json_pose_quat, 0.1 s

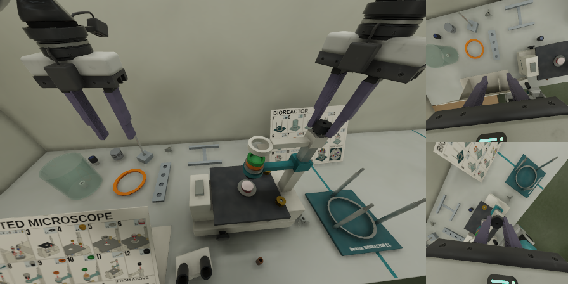R 427 -237 1174, 0 0 -100, -84 -54 0, 32. L 414 246 1149, 0 1 -100, 7 -100 -1, 55. Base. Head 2 42. Camera 154 3 1364, 74 3 -67, 4 -100 0
{"right": {"position": [0.427, -0.237, 1.174], "rotation": [0.000, 0.878, -0.479, 0.000], "gripper": 0.032}, "left": {"position": [0.414, 0.246, 1.149], "rotation": [0.004, -0.999, -0.034, -0.001], "gripper": 0.055}, "base": [0.000, 0.000, 0.000], "head": [0.038, 0.735]}

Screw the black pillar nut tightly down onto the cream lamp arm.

{"right": {"position": [0.426, -0.237, 1.175], "rotation": [0.000, 0.747, -0.665, 0.000], "gripper": 0.025}, "left": {"position": [0.414, 0.247, 1.149]}}
